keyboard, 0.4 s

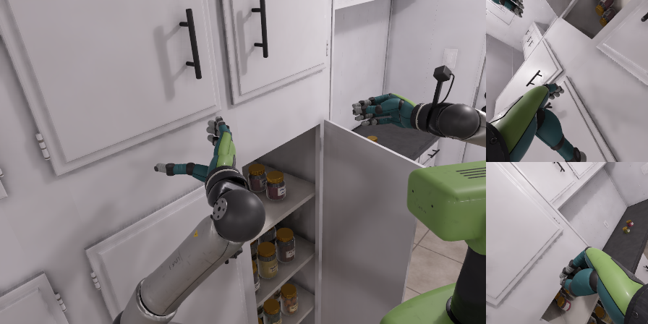R 258 321 842, -95 14 27, 27 -1 96, 0, tips 15 41 124, 21 51 126, 4 49 125, -12 51 122, -27 53 109. L -132 281 601, -81 -14 57, -57 2 -82, 96, tips 16 23 117, 21 -117 117, 4 -118 119, -12 -118 115, -28 -115 94. Camera 742, -4 47 88, 100 9 0

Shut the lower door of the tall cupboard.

R> d87 f40 w5 q11 l1
